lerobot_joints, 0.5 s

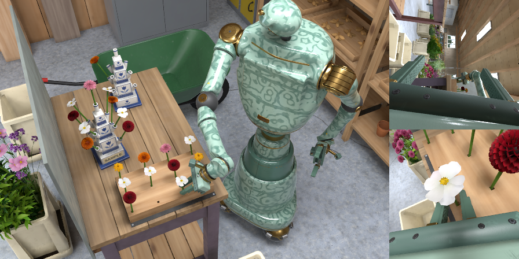R joints 68 -6 -80 46 52 -112 136, 623 -92 949, 49 -56 -66, -72 -70 6, 22. L joints -38 10 -23 56 -8 114 -147, 80 264 783, 97 15 17, -15 -13 98, 110. Torso joints 398. Base. Camera 1298 507 2330, -52 -41 -75, -59 81 -3
{"right_j1.pos": 68.2, "right_j2.pos": -5.8, "right_j3.pos": -79.8, "right_j4.pos": 46.2, "right_j5.pos": 51.6, "right_j6.pos": -112.0, "right_j7.pos": 135.9, "right_grip.pos": 20, "left_j1.pos": -37.9, "left_j2.pos": 10.2, "left_j3.pos": -22.9, "left_j4.pos": 55.9, "left_j5.pos": -7.6, "left_j6.pos": 113.5, "left_j7.pos": -147.3, "left_grip.pos": 100, "t1.pos": 397.6, "forward.pos": 0.0, "left.pos": 0.0, "turn_left.pos": 0.0}

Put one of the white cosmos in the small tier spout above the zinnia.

{"right_j1.pos": 68.1, "right_j2.pos": -5.5, "right_j3.pos": -79.7, "right_j4.pos": 46.8, "right_j5.pos": 51.5, "right_j6.pos": -111.9, "right_j7.pos": 136.3, "right_grip.pos": 9, "left_j1.pos": -37.9, "left_j2.pos": 10.2, "left_j3.pos": -22.9, "left_j4.pos": 55.9, "left_j5.pos": -7.6, "left_j6.pos": 113.6, "left_j7.pos": -147.3, "left_grip.pos": 100, "t1.pos": 397.6, "forward.pos": 0.0, "left.pos": 0.1, "turn_left.pos": 0.0}
